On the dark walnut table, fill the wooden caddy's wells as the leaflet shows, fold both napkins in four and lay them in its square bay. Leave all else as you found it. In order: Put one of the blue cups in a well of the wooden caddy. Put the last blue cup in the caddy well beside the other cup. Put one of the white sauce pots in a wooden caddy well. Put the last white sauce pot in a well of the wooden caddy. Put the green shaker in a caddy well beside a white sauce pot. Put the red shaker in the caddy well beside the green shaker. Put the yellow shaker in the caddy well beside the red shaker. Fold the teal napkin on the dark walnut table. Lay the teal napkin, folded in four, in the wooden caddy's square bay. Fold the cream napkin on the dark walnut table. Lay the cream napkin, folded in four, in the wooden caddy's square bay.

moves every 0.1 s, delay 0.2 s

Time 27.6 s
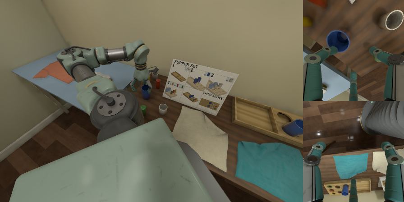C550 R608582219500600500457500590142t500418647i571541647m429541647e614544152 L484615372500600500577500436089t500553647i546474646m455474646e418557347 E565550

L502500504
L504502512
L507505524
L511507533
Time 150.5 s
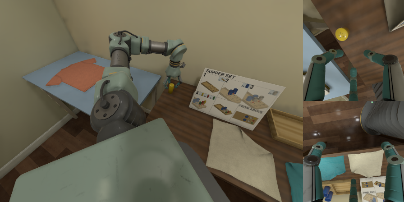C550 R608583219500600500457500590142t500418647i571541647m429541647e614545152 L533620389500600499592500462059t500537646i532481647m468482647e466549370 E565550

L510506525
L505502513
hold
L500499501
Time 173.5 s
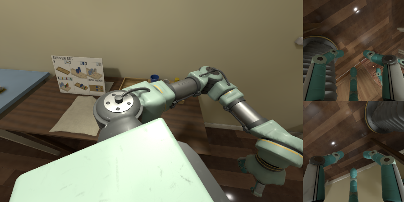C550 R621630218500600501460499592056t500464646i531518647m469518647e609572149 L600628257527593475595471494056t500536646i531482647m469482647e551568334 E565550

L496497503 B480513554
L497498502500500500500 B476516563
B473518569
B472518572
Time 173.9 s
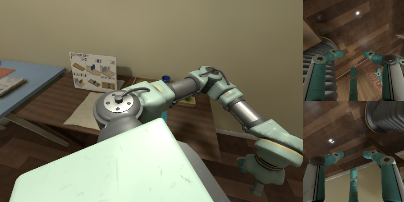C550 R620630218500600501460499592056t500464646i531518647m469518647e609572152 L600628257527593475595471494056t500536646i531482647m469482647e548568336 E565550

B472517572
B474516568
B477515562
B481512552
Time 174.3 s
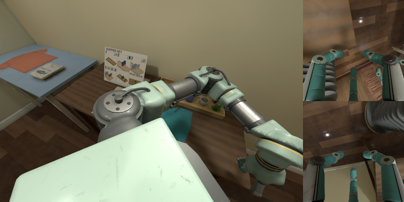C550 R621630217500600500460500592056t500464646i531518647m469518647e610572150 L601628256527593475596471494056t500536646i531482647m469482647e550568335 E565550

B486509539
B491506525
B496504511
B499504509
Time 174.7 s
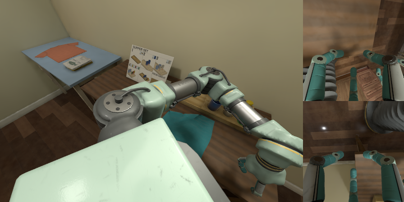C550 R621630217500600500460500592056t500464646i531518647m469518647e611572148 L601628256527593475595471494056t500536646i531482647m469482647e553568333 E565550

B499509519
B498515535
B497521549
B495527560
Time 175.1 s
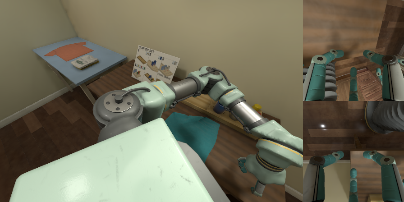C550 R621631218500600501460499592056t500464646i531518647m469518647e609572153 L600628257526593476596472494056t500536646i531482647m469482647e550568337 E565550

B494530567
B494532571
B494532572
B494530570
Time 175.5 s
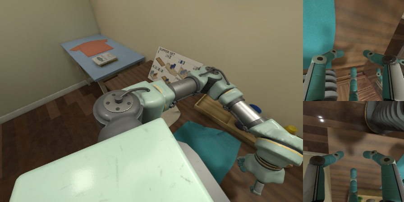C550 R620630218500600500460500592056t500464646i531518647m469518647e611572153 L600628257527593475596471494056t500536646i531482647m469482647e549568337 E565550

B495527565
B496524557
B497520545
B498514532
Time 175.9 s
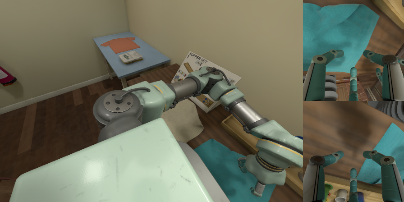C550 R621630217500600500460500592056t500464646i531518647m469518647e611572151 L601628256527593475596471494056t500536646i531482647m469482647e551568335 E565550

B499508517
hold
hold
R500499498
